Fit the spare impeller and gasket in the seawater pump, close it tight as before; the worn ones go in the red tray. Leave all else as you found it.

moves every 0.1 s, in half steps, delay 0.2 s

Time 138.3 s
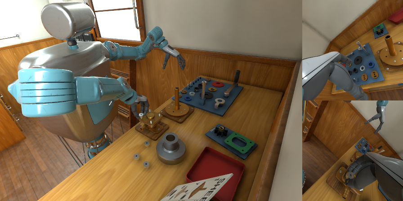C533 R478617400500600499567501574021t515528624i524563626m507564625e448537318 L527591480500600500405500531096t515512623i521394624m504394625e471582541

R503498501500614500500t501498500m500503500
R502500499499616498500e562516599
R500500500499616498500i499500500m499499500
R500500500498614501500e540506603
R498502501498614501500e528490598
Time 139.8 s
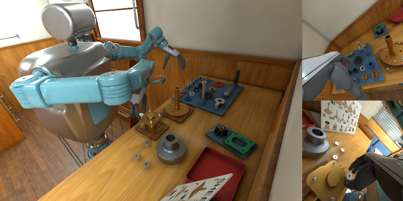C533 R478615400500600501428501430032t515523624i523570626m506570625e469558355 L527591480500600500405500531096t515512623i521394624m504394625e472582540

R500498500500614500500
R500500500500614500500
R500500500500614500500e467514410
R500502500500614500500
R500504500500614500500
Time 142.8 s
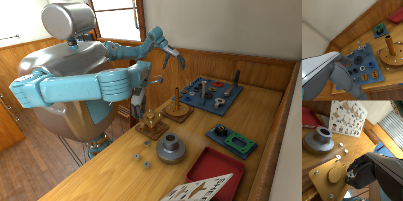C533 R478617400499600501476501403015t516530624i525560625m506560625e469552359 L527591480500600500405500531096t515512623i521394624m504394625e471582541

R502500499500388500500e493496456
R502500499500388500500e489492443
R502500499502388499500
R502500499500386500500
R501500502500386500500
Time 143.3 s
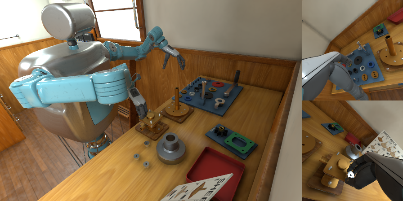C533 R478617400500600500572500431015t516530624i525560625m506560625e466550346 L527591480500600500405500531096t515512623i521394624m504394625e472582540

R501500502500388500500
R500500500501388502500
R500500500501388502500
R498502501501388502500e442472431
R498500501500400500500t502520493i497489496m500491496 Le500498500
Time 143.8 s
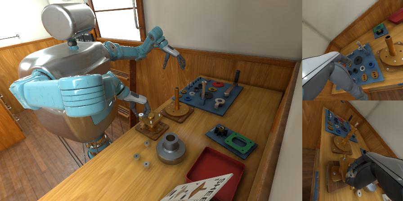C533 R478617400499600499599501517015t516530624i525560625m506560625e456544327 L527591480500600500405500531096t515512623i521394624m504394625e472582540

R500500500502426499500t500503499i499498499m500498499
R500500500503456501500t500499500i500501500m500501500
R500498500501486502500t500499500i500501500m500501500
R500496500500520500500t500499500i500502500m500502500
R498494501500560500500t500498500i500502500m500502500
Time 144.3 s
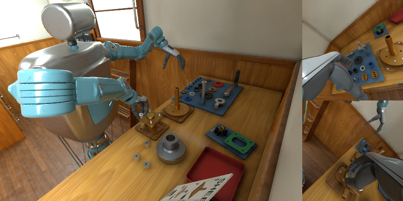C533 R478617400500600500559500581018t516529624i525561625m506562625e447536318 L527591480500600500405500531096t515512623i521394624m504394625e471582541

R500490500500590500500t500494500i500508500m500507500e528532520
R503492501500606500500t500495500i499507500m500508500e548518553
R503496501499612498500t499497500m501506500
R503498501499614498500m501501500
R502500499500616500500t500501500i499500500
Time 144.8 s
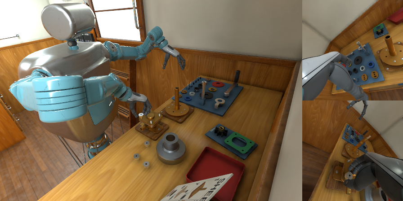C533 R478615400499600500597501526032t516523624i525569626m506570625e456542327 L527591480500600500405500531096t515512623i521394624m504394625e472582541

R499502498498616501500t500501500e546518603
R498502501498614501500e531488603
R498500501498614501500e524510581
R498498501498616501500e520554557
R497502499498616501500
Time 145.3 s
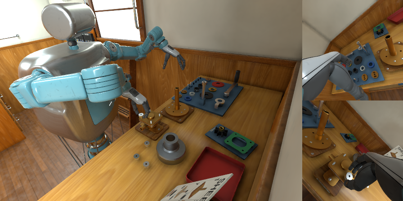C533 R479615400499600501577501437031t515524624i524570626m507570625e466544347 L527591480500600500405500531096t515512623i521394624m504394625e471582541

R499502498498614501500e507524533
R498500501500612500500
R500500500499614498500
R500500500500614500500e500518494
R500500500500614500500
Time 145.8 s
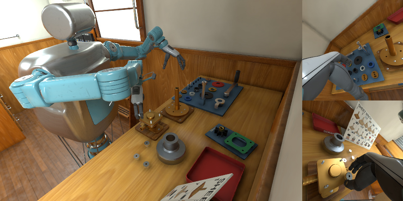C533 R478615400500600501472501404031t515524624i524570626m507570625e469555358 L527591480500600500405500531096t515512623i521394624m504394625e471582541

R498500501500614500500
R497502499500614500500e492494452
R500500500500614500500
R502498499499614498500
R500500500500614500500
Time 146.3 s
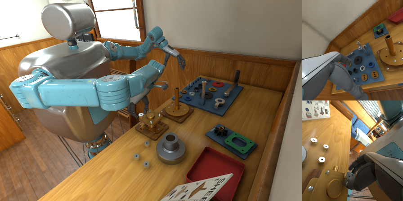C533 R478615400500600500402500478031t515524624i524570626m507570625e467556348 L527591480500600500405500531096t515512623i521394624m504394625e471582541

R500502500500614500500
R500504500500614500500
R500506500500610500500t500503500i500496500m500497500
R500508500502594499500t500505500i500494500m500495500
R498508501502572499500i500494500m500495500
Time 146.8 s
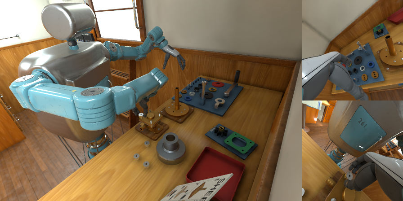C533 R478615400501600499426501567031t515524624i524570626m507570625e460556330 L527591480500600500405500531096t515512623i521394624m504394625e471582541

R498504501502542499500t500504500i500494500m500495500
Rt500499500i500494500m500495500
Ri500494500m500495500
Ri500499500m500495500
Rt501508498i499496498m500498498
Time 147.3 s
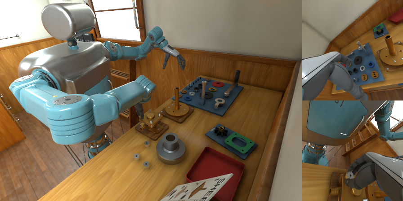C533 R478617400500600500472500596020t515527625i524562626m507563625e452553319 L527591480500600500405500531096t515512623i521394624m504394625e471582541

Rt502521494i498490496m499493496
R499500498500488500500t503527491i498487495m499490495
R499500498500466500500t503523493i498488496
R500500500498436501500
R500500500498408501500
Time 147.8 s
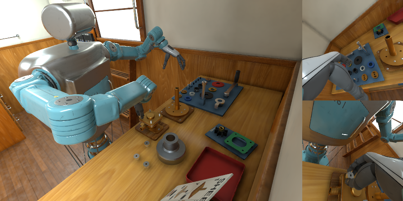C533 R478617400500600500461500592016t515530624i525560625m506561625e453555320 L527591480500600500405500531096t515512623i521394624m504394625e471582541

R499500498500392500500
R499500498500388500500t503525491i497486495m500489495
R499500498500386500500t503528489i496484494m500487494
R499500498499386498500t502521493i497487496m500490496
R499500498499388498500
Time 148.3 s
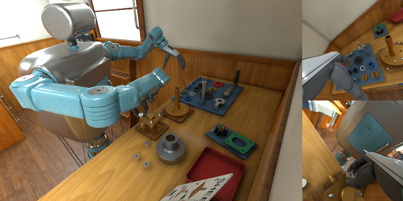C533 R478617400500600501402500522016t515530624i524560626m507561625e465558341 L527591480500600500405500531096t515512623i521394624m504394625e471582541

R499500498499388498500
R502500499498386501500i497488495
R502500499498386501500
R502500499500388500500t502523492i497487495m499490495
R502500499502388499500
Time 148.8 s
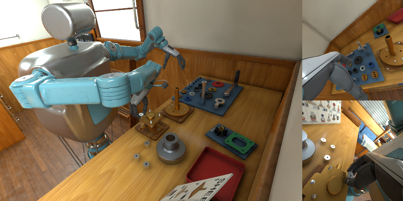C533 R478617400500600500425500434016t515529624i524560626m507561625e468556355 L527591480500600500405500531096t515512623i521394624m504394625e471582541

R500500500500388500500t502526490i498485494m499488494
R500500500500388500500t503529489i497484494m499487494e497490486
R502500499500388500500t503531487i497483493e495500468
R502500499500388500500e493500454
R501500502500388500500
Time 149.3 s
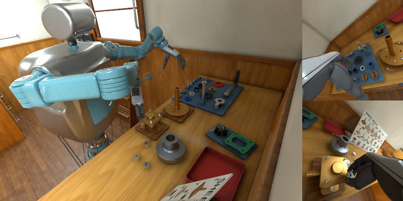C533 R478617400500600500530500405015t515530624i524560626m506560625e468552355 L527591480500600500405500531096t515512623i521394624m504394625e471582541

R501500502500388500500
R500500500501386502500
R500500500501386502500
R500500500500388500500
R500500500500388500500
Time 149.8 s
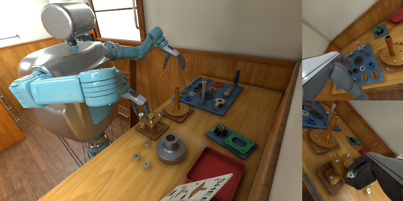C533 R478617400499600500595501468015t515530624i525560626m506560625e464547342 L527591480500600500405500531096t515512623i521394624m504394625e471582541

R500500500500388500500
R498502501501390502500
R498502501501402502500t501517495i498490497m500492497
R500500500503428501500t500501500i500499500m500499500
R500500500503460501500t501499500i500501500m500500499
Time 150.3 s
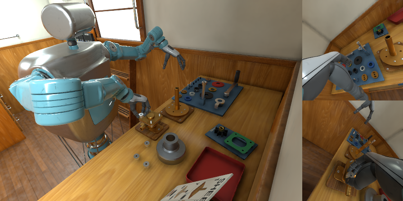C533 R478617400500600499577501564015t515530624i525560626m506561625e450541319 L527591480500600500405500531096t515512623i521394624m504394625e471582541

R500498500501492502500t501499500i500501500m500501500e498482507
R500496500499524503500t500499500i500502500m500502500
R500494500498562501500t500498500i500502500m500502500
R502490499500588500500t500493499i499509499m500507499
R504492499501604497500t500495500i499507499m500507499
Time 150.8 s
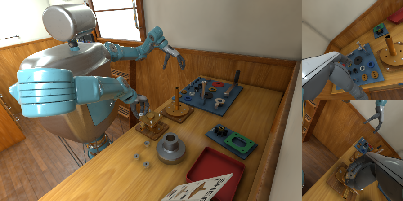C533 R478616400499600499568501573021t515528624i525563626m506564626e447536318 L527591480500600500405500531096t515512623i521394624m504394625e472582540

R504498501499612498500t500498500
R503500501500614500500m501501500e562510601
R500500500500616500500i499500500
R500500500498616501500
R498502501498614501500e533496601
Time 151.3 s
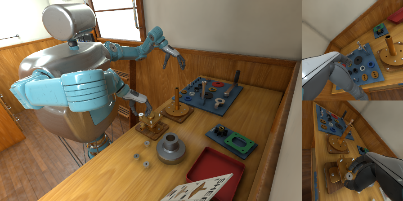C533 R479614400499600501596501474032t515523624i524570625m507571625e462544337 L527591480500600500405500531096t515512623i521394624m504394625e471581541

R500502500498614501500e524512583
R500500500497616499500e520552557
R497502499500616500500
R499500498500614500500e507524532
R500500500500614500500e503506522
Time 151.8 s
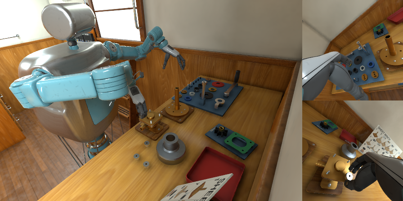C533 R478615400500600501524501403031t515524624i524570625m507570625e468552355 L527591480500600500405500531096t515512623i521394624m504394625e471582541

R500500500500614500500
R498502501500614500500
R499500498500614500500
R500500500500614500500e497512467
R500500500500614500500e493492456
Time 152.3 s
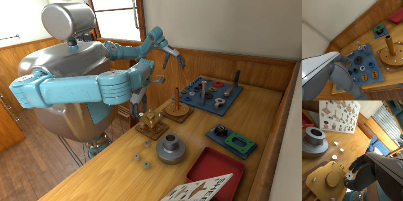C533 R478615400500600501427501432031t515524624i524570625m507570625e469557356 L527591480500600500405500531096t515512623i521394624m504394625e471582541

R500500500500614500500
R500498500500614500500
R497500499500614500500
R500502500500614500500
R500504500500614500500
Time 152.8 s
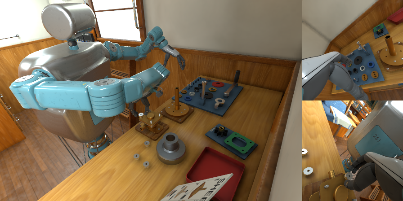C533 R478615400501600500405501530031t515524624i524570625m507570625e464556339 L527591480500600500405500531096t515512623i521394624m504394625e471582541

R500506500502610499500t500502500i500498500m500498500
R498508501502594499500t500504500i500496500m500496500
R498508501502572499500
R500504500502542499500t500504500i500496500m500496500
Rt500504500i500496500m500496500
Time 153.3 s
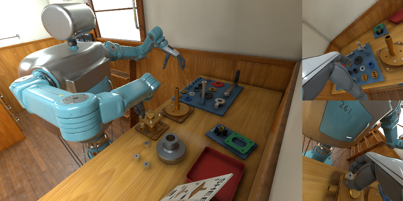C533 R478616400500600500466501594025t515527624i524566625m507567625e453554320 L527591480500600500405500531096t515512623i521394624m504394625e471582541

Rt500499500i500496500m500496500
Ri500496500m500496500
Ri500501500m500496500
Rt501505499i500498499m500499499
R499502498498488501500t502518495i499492497m499494497
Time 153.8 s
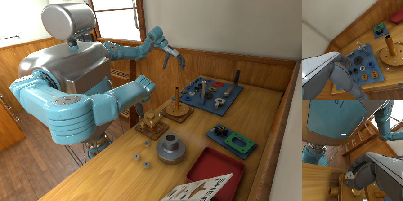C533 R478616401500600500472500596021t514526624i524563625m507562625e452553319 L527591480500600500405500531096t515512623i521394624m504394625e472582541

R499502498498466501500t503524493i498489497m499491496
R500500500500436500500t502521494m499490496
R498500501500408500500i498489497
R498500501500392500500t501523492i498487495m500489495
R498500501500388500500t502526490i498486495m500488495
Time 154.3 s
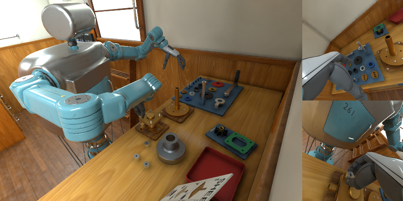C533 R478616400501600500434500575016t516530624i523562625m506561624e458557327 L527591480500600500405500531096t515512623i521394624m504394625e472582541

R499500498500386500500t502529488i498485494m500487494
R499500498499386498500m499487494
R499500498497386499500
R499500498497386499500
R499500498499386498500
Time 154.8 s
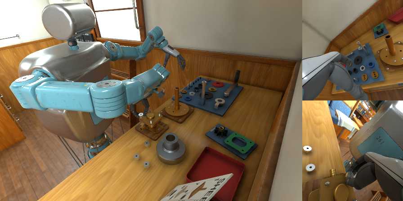C533 R478616400500600501402500480016t515530624i524561625m506561624e467558349 L527591480500600500405500531096t515512623i521394624m504394625e472582541

R499500498499386498500
R499500498499386498500
R502500499499388498500
R501500497500386500500
R501500497500386500500e497490484
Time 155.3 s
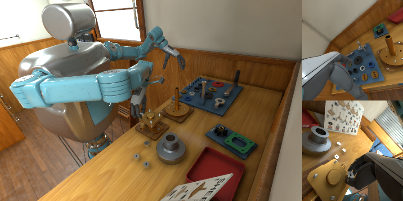C533 R478616400500600501468501405015t515530624i524561625m506561624e469553358 L527591480500600500405500531096t515512623i521394624m504394625e472582541

R502500499500388500500e495496468
R502500499500388500500e493498456
R502500499499386498500
R502500499500388500500
R502500499500388500500
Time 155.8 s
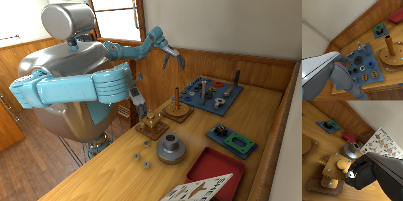C533 R478616400500600500566500425016t515530624i524561625m506560624e467550350 L527591480500600500405500531096t515512623i521394624m504394625e472582541

R500500500502386499500t501529488
R500500500503386501500
R500500500501388502500
R500500500501388502500
R498502501501388502500
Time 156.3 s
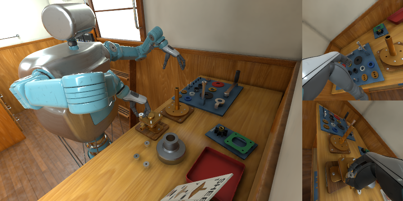C533 R478616400499600499600501509015t514530624i524561625m506561624e459544331 L527591480500600500405500531096t515512623i521394624m504394625e472582541

R500500500503402501500e460460465
R500500500504428501500
R503496501504458501500
R502490499503482501500
R502488499
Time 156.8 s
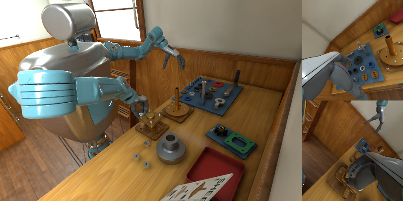C533 R478616400500600499560501580015t514531624i524561625m506561624e447537318 L527591480500600500405500531096t515512623i521394624m504394625e472582541

R501492502500500500500
hold
R500500500
hold
R500496500
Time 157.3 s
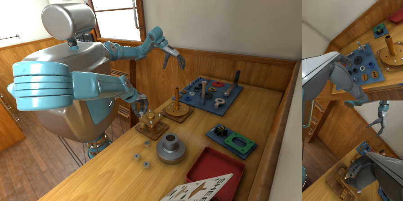C533 R478615400500600500556500583015t514531624i524561625m506561624e446533318 L527591480500600500405500531096t515512623i521394624m504394625e472582541

R500488500
R500478500
R500472500
R501474491500512500500
R507486470500538500500
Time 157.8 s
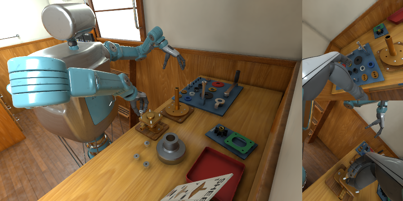C533 R478611400500600500556500583015t514531624i524561625m506561624e445530319 L527591480500600500405500531096t515512623i521394624m504394625e472582541

R510498454500558500500e480514473
R512502449500566500500
R510508448498574501500
R503518440498588501500
R495530436500598500500
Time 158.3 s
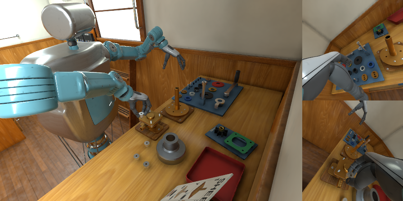C533 R480610389499600500589501545015t513531624i524561625m506561625e441533313 L527591480500600500405500531096t515512623i521394624m504394625e471582541

R483540438500602500500e534534518
R472546442500604500500e545536531
R463550447498606501500e552546539
R452552453498604501500e550558540
R441554459498600501500e545550544
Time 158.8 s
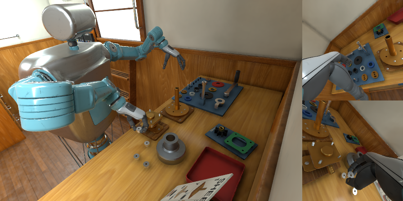C533 R476619375499600501593501464015t513531624i524561625m506561625e446541315 L527591480500600500405500531096t515512623i521394624m504394625e472582541

R441554465496588501500e538534544
R454552476496568501500e530522538
R468546486499544503500e517526526
R483534493e508522512
R495522498
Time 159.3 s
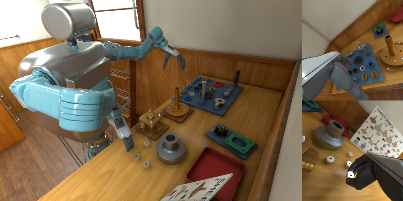C533 R463633365500600500539500408015t513531624i524561625m506561625e457553326 L527591480500600500405500531096t515512623i521394624m504394625e471582541

R500512500500500500500
R500506500t502516495i498491497m500493497
Rt500502500i500499500m500499500
Rt500499500i500501500m500501500
Rt500499500i500502500m500501500
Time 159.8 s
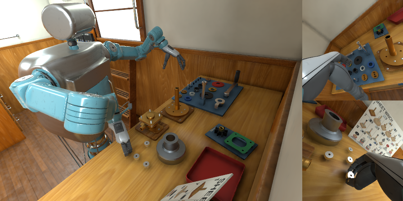C533 R462637365500600500537500407016t513530624i524561625m506562625e458556326 L527591480500600500405500531096t515512623i521394624m504394625e471582541

Rt500499500i500502500m500502500
Rt500498500i500502500m500502500
Rt501494500i500507500m500508500
hold
Rt501497500
Rt501499500i500502500m501501500
